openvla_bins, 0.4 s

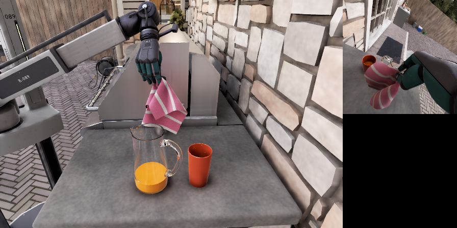R -46 -113 723, 16 89 44, -15 46 -88, 0, tips 19 48 117, 22 59 122, 4 44 119, -13 48 120, -28 50 106. Camera 564, -1 -89 -46

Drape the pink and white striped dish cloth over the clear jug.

128 128 128 128 128 128 0 128 128 128 128 128 128 128 128 128 128 128 128 128 128 128
